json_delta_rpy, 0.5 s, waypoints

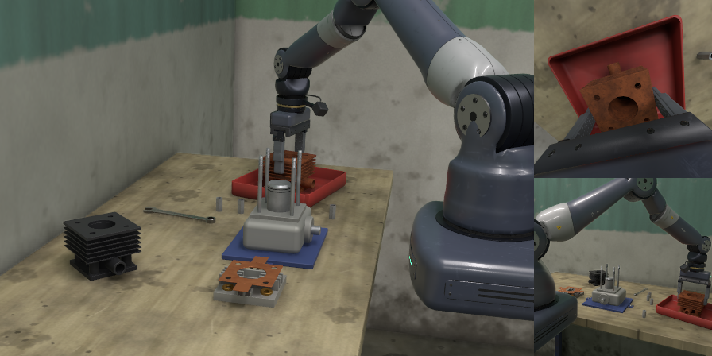R 451 -459 823, 0 0 -100, 27 96 0, 94. Base. Camera 203 1101 1238, 18 -94 -27, -98 -20 3

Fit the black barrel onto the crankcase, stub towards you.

{"arm": {"position": {"x": -0.3, "y": 0.2, "z": -3.8}, "rotation": {"roll": 0.0, "pitch": -0.2, "yaw": 0.1}, "grip": 1.00}, "base": {"forward": -0.1, "left": 0.0, "turn_left": 0.0}}
